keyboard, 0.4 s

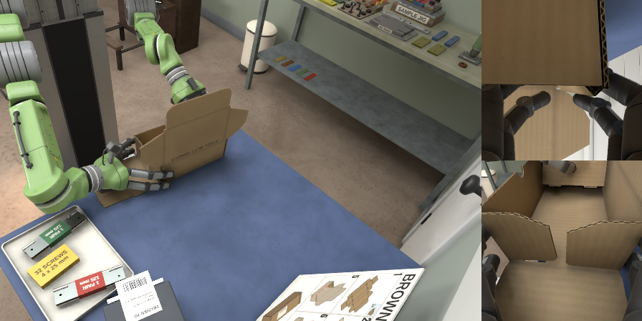R -133 673 622, 65 29 70, 73 0 -68, 126, tips 19 -75 146, 18 77 145, -18 76 145, -18 -77 145. L 11 630 741, 62 54 -57, 68 -1 73, 29, tips 18 23 146, 18 -22 146, -18 -19 145, -18 21 146. Base. Camera 700, 11 71 70, 99 -16 0

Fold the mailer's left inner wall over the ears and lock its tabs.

L> d2 w2 x29 thumb 0 -19 -10 index 0 23 -12 middle 0 25 -13 ring 0 -25 -14
